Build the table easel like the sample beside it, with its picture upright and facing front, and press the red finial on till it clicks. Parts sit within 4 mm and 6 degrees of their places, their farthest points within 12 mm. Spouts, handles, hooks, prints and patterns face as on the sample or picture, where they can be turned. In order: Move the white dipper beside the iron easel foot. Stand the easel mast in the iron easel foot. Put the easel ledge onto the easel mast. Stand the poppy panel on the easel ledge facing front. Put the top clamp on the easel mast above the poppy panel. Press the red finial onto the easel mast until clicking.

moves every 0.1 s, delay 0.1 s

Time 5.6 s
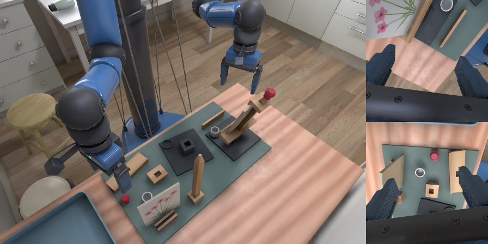C551 R456633314501600492420506560094e446601394 L546632395503599489415508551094e522600474

hold
B499498501
B496493502
B492485504
B489478506
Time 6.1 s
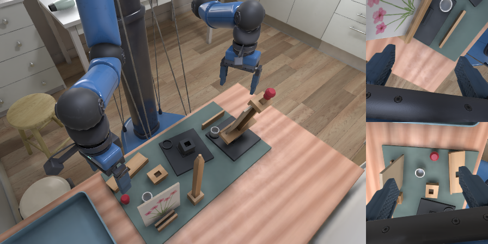C551 R455632313501600492420505560094e443601392 L545633395502599489414508551094e519600473

B486471508
B483466509
B481463510
B481462511
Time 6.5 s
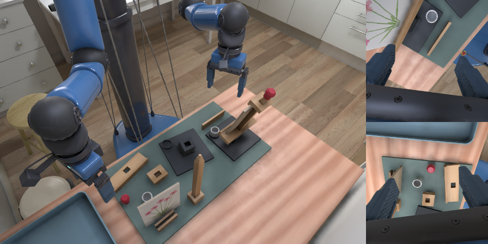C551 R444633307501600492418506557094e431601386 L531632390503599489413508548094e504600468

B481461511
B481461511
B481463510
B483467509
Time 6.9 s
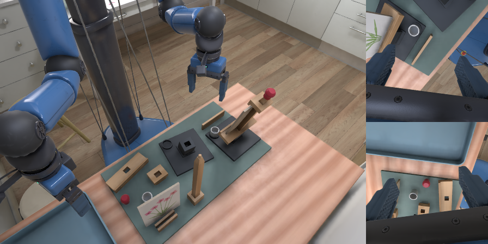C551 R433632300502600492417506555094e420601379 L518632386503599489411508546094e491600464

B486472508
R501499501 L501500501 B489477507
B492484505
B495492502
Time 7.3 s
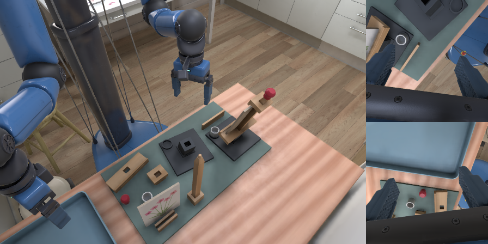C551 R424633294502600492415506553094e407601372 L506632382504599489410508544094e476600458

hold
hold
hold
hold
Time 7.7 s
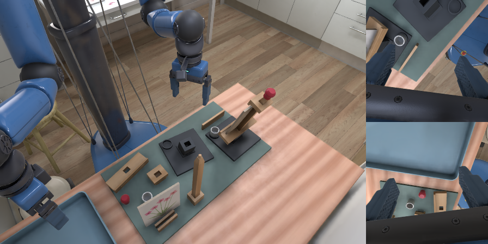C551 R424632294502600492415506553094e407601372 L507632382504599489410508544094e475600458

hold
hold
R505505504497496502464
R514510509493491505500
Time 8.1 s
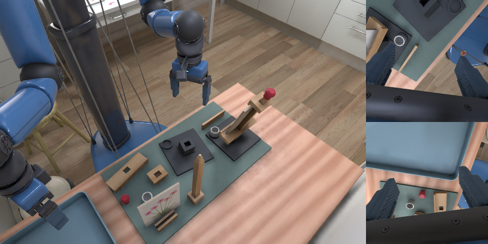C551 R424633294501600491415506552094e407601372 L506632382504599489410508544094e475600458

R523516515488486507500
R530520519484482508500
R535523521481479508500
R536523521479478506500
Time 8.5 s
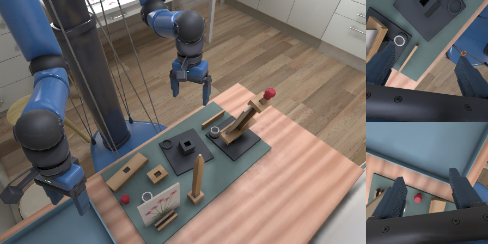C551 R437642302495595468403504526058e404604390 L507633382503599489410508544094e475600458

R537524521479478504500
R538523520479478503500
R539523521478478501500
R540523521478478499500
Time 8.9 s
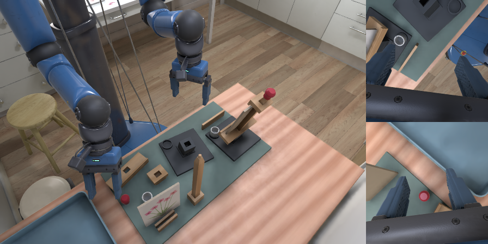C551 R451651310504582442400502496058e396604402 L506632382504599489410508544094e475600458

R539522522480478497500
R537520521482479496500
R529515516486484496500
R519510511491489496500
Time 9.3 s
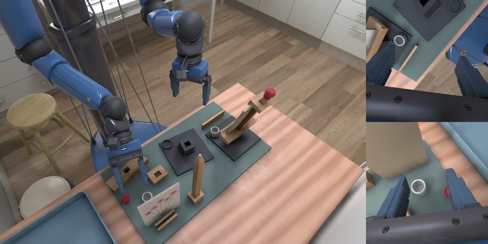C551 R467660320528561426406500465058e387602405 L506632382504599489410508544094e475600458

R510505506
R503502502499498499500
hold
hold
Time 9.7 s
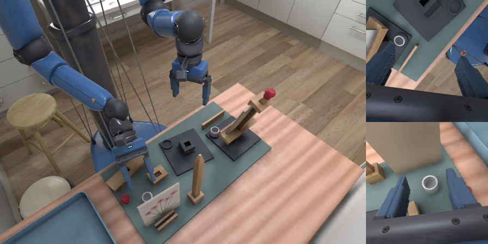C551 R471662322535556425409500458058e386602405 L506632382504599489410508544094e475600458

R501509496
R503518491
R505524489
R505526489
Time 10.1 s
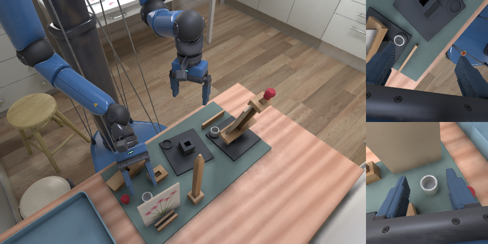C551 R472667319535556425409500458058e388603404 L506632382504599489410508544094e475600458

R504522491
R503515494
R501507497
R500502500
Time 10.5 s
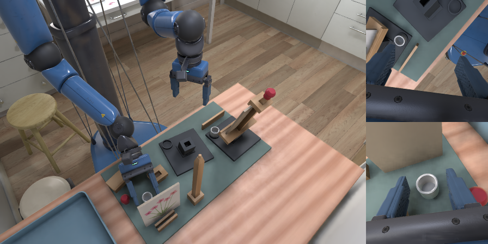C551 R474675316535556425409501458058e395604400 L507633382504599489410508544094e475600458

hold
hold
hold
hold
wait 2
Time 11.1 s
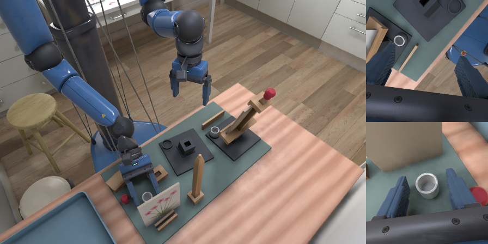C551 R474676316535556425409501458058e395604400 L506632382504599489410508544094e475600458

R500499500
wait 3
R500500500500500501460
R500500500500500501460
R500500500500500500460
hold
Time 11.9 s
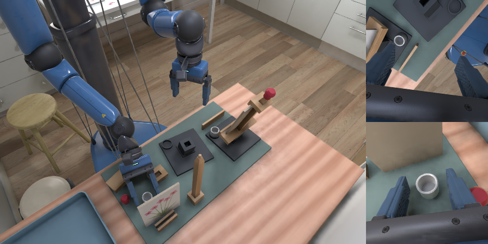C551 R474676316534556425409500458058e396604399 L506632382504599489410508544094e475600458

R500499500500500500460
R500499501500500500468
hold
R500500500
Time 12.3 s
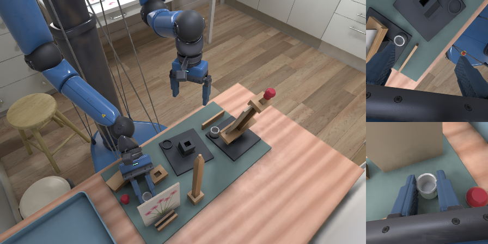C551 R474675316535556425409500458031e395604399 L506632382504599489410508544094e475600458

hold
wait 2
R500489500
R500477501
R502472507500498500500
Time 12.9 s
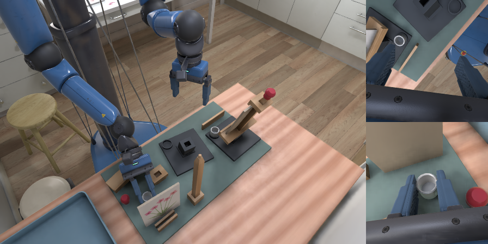C551 R474672316535556425409500458031e393604401 L506633382504599489410508544094e475600458

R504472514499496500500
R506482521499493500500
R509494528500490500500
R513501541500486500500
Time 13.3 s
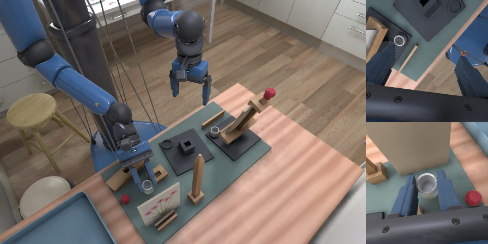C551 R475663322539556427412500453031e388603403 L506632382504599489410508544094e475600458

R517503553500482500500
R519503560500480499500
R519504562500479499500
R518505560500479500500
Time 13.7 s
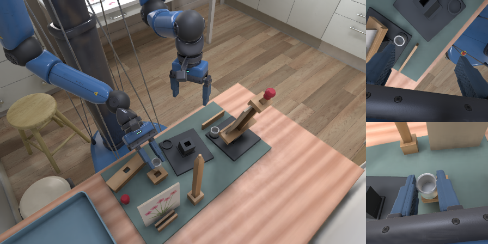C551 R482664347558556440429499430031e377600402 L506632382504599489410508544094e475600458

R515507554501482500500
R511511537501487500500
R506514520501493500500
R503510508
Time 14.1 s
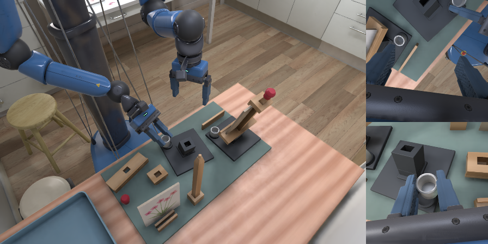C551 R488668366570556455446499416031e375600397 L506632382504599489410508544094e475600458

R501503502500499500500
hold
hold
hold
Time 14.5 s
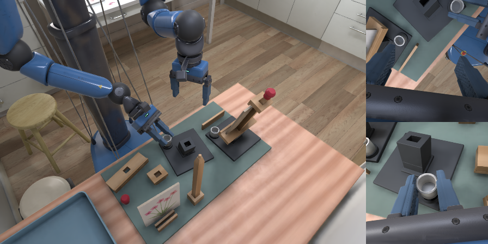C551 R488670367570556456448500415031e375600397 L506632382504599489410508544094e475600458

R499503500501500500500
R499506500
R499507500
R500507500500500501500
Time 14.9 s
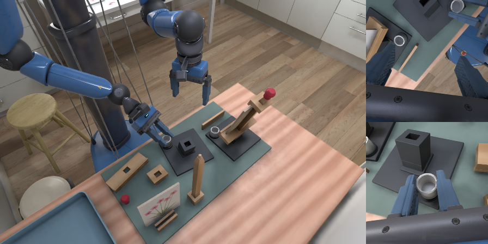C551 R488671367570557457448501415031e376600397 L506632382504599489410508544094e475600458

R500506500
R499505500
R499503501
hold
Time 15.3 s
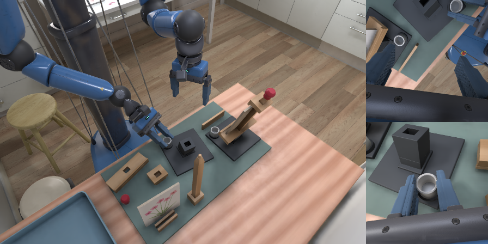C551 R488673367570556457448500415031e377601397 L506632382504599489410508544094e475600458

hold
hold
R500500500500500500500
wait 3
R500501500500500500515
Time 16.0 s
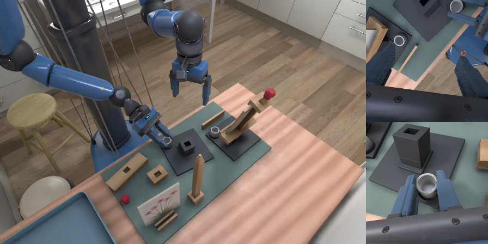C551 R488673367570557457448500415031e377601397 L506632382504599489410508544094e475600458

R500502500
hold
R500503500501500501500
hold
hold
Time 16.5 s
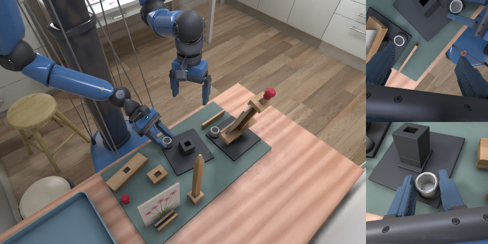C551 R488674367570557457448500415046e377601397 L506632382504599489410508544094e475600458

hold
hold
hold
hold
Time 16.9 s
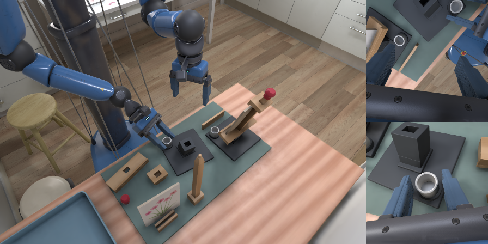C551 R488674367570557457448500415046e377601397 L506632382504599489410508544094e475600458

R499499500
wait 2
R493494504 L507499509500497500500
R487489508 L517499520500493500500
R484485508 L527498533500489500500
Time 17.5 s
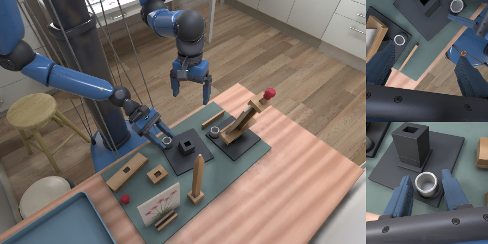C551 R485672368570558457448500415046e373600396 L509632385504599489409508541094e475601461

R487482504499502499500 L534497542500486500500
R497481491499504498500 L537498546500484500500
R509481477499506498500 L536499544500485500500
R517479464498508498500 L529499534500488499500
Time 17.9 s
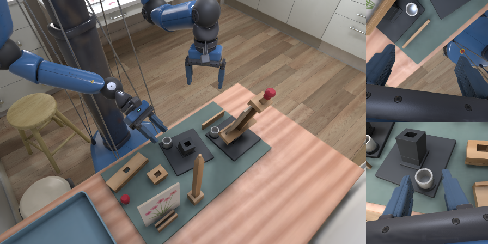C551 R482666368569556455445500416046e369598396 L521631401505599490403508523094e475602468

R522477456497510497500 L520499523501492499500
R523475452497511497500 L510500511501496500500
R522475452497511497500 L503500503
R520476455497510498500
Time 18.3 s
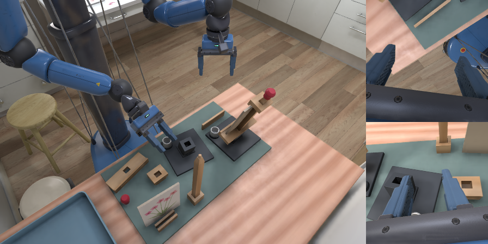C551 R491656351564552444434500425046e379601401 L530631412507599490401508511094e475603472

R518478460497509498500
R515482470498507498500
R510488480499505499500
R505494490
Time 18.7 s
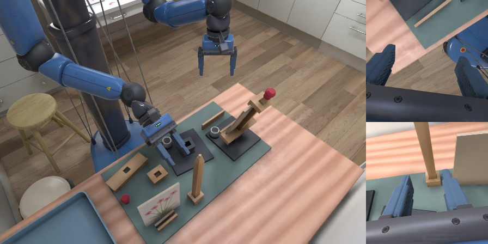C551 R499647334558548434425500434046e391603399 L530631412507599491401508510094e475603471

hold
hold
hold
hold
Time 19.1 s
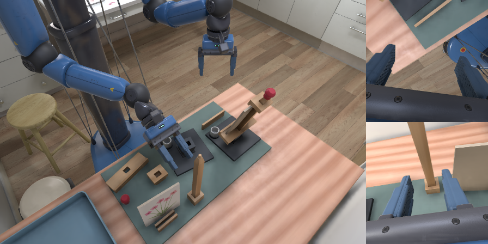C551 R501645331557547433424500435046e393604398 L530631412507599491401508510094e475603471

R505504494
R510509488
R513512484499499499500
R515513482
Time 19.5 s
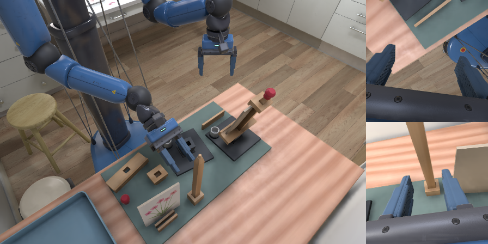C551 R503647328557547433424500435046e396604397 L530631412507599491401508510094e475603471

R515512481
R514510483
R510508488
R506506492
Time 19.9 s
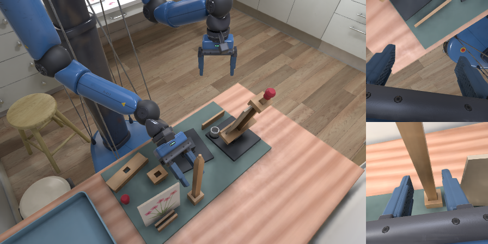C551 R510653320558546433424500435046e407604393 L530631412507599491401508510094e475603471

R503503496
hold
hold
hold
R500499500500500500460
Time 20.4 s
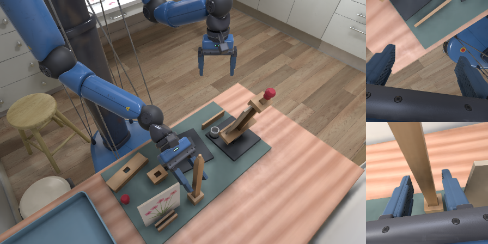C551 R511654318558546433424500435046e409604392 L530631412507599491401508510094e475603471

R500499500500500500460
R500500500500500500460
hold
R500500500500500500468
hold
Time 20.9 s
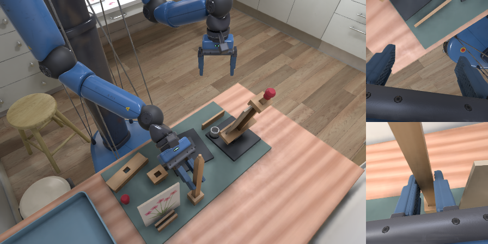C551 R511654318558546433424500435019e409604392 L530631412507599491401508510094e475603471

hold
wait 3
R500489501
R500477501
R500466500
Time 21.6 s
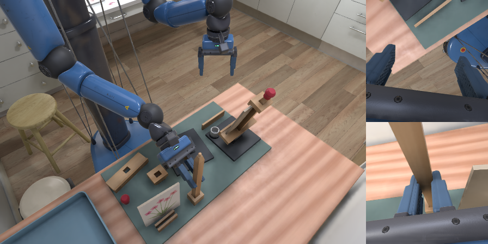C551 R511649319558546433424500435019e407604392 L530631412507599491401508510094e475603471

R499461502
R499466512502502502500
R499475524505505504500
R499486540507508505500
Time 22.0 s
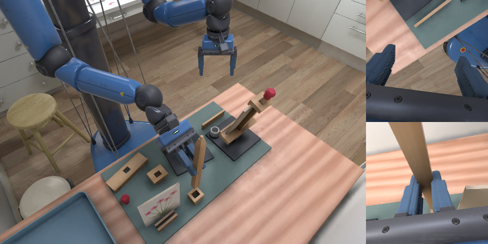C551 R511635324554551433422500437019e405604394 L530631412507599491401508510094e475603471

R498495553510510507500
R498498556511511507500
R498500552510510506500
R498506537507507504500
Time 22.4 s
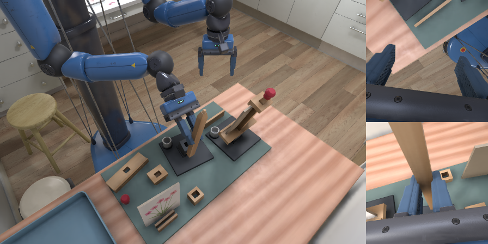C551 R509634347539565434414500450019e408604395 L530631412507599491401508510094e475603471

R498511521504504502500
R498509509
hold
hold
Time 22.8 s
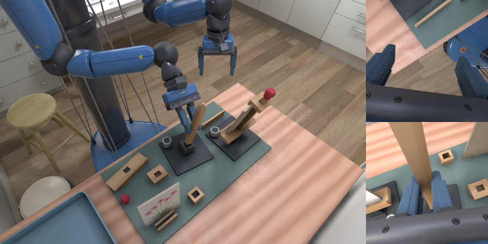C551 R508637353535568435412500453019e408604395 L530631412507599491401508510094e475603471

hold
R501503500500500501500
R501506500501501502500
R500507501501501502500
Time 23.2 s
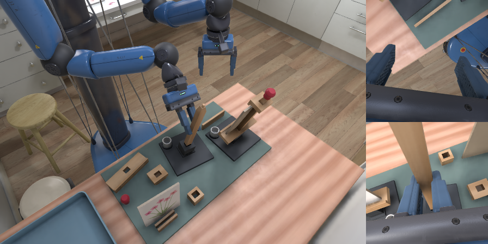C551 R509638352534568435412499453019e409604395 L530631412507599491401508510094e475603471

R499506501500500501500
R499505501
R499504502
R499503501
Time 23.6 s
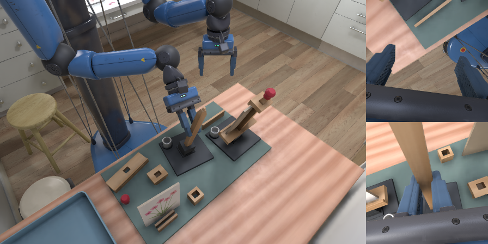C551 R509640353533569435412499453019e409604395 L530631412507599491401508510094e475603471

hold
hold
hold
R498506502
R497512503
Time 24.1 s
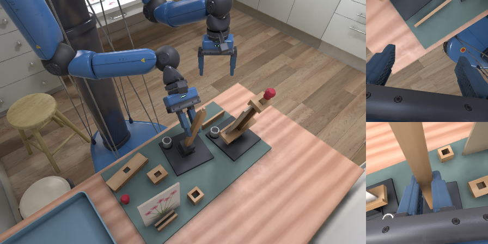C551 R508642353533568435412499453019e409604395 L530631412507599491401508510094e475603471

R497516504
R497516504500501501500
R497516504
R497516504
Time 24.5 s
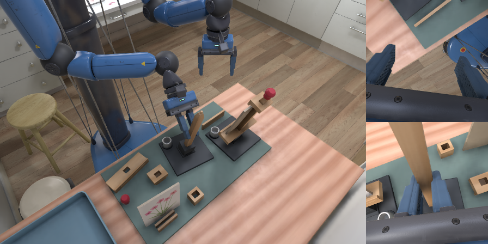C551 R507647355533568434411499454019e408604395 L530631412507599491401508510094e475603471

R497511502
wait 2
R498504501501500502531
R499503500
hold
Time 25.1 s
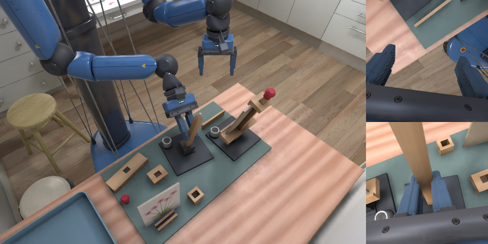C551 R507649355533568434411499454019e408604395 L530631412507599491401508510094e475603471

R499502500
hold
hold
hold
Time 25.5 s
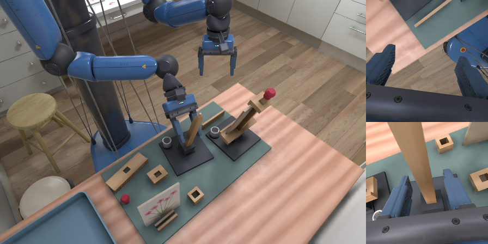C551 R507650355532569435411498454050e408604395 L530631412507599491401508510094e475603471

hold
R497491508501500500526
R492484515501501500500
R483483518500506500500
R474484518500512500500
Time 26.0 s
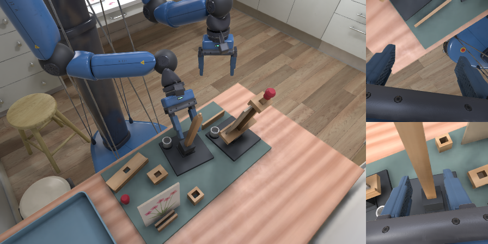C551 R504646359531569435410498455055e405604396 L530631412507599491401508510094e475603471

R460487518501520500500
R449491517501527500500
R449499511501532500500
R454509503501534500500
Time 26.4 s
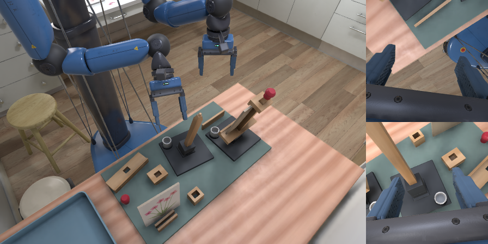C551 R486641367509570429401499486076e402604396 L530631412507599491401508510094e475603471

R461520494501534500500
R468529487502534500500
R474535482502533500500
R479536480501530500500
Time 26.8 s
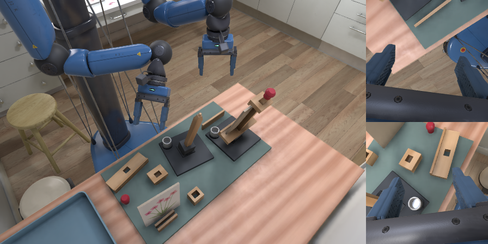C551 R472649364479571433405500530076e405604396 L530631412507599491401508510094e475603471

R486530483501523500500
R491521487500516499500
R496511493500508499500
R499503499
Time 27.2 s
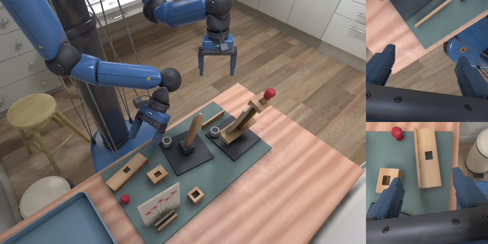C551 R465662356456572447423500564076e413603394 L530631412507599491401508510094e475603471

hold
hold
R498510497
R495521493499499500500
